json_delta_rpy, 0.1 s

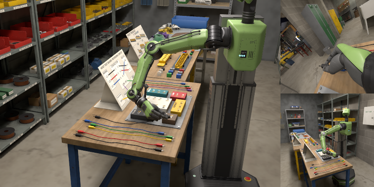R 279 -410 890, 6 91 -40, 100 -6 1, 1, tips 16 36 125, 16 59 126, 7 45 63, -10 43 56. Base. Camera 1807 -428 1676, -92 -7 -40, -8 100 1

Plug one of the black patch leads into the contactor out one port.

{"arm": {"position": {"x": -2.4, "y": 0.5, "z": 1.2}, "rotation": {"roll": -0.1, "pitch": -0.5, "yaw": 0.9}, "grip": 0.00}}
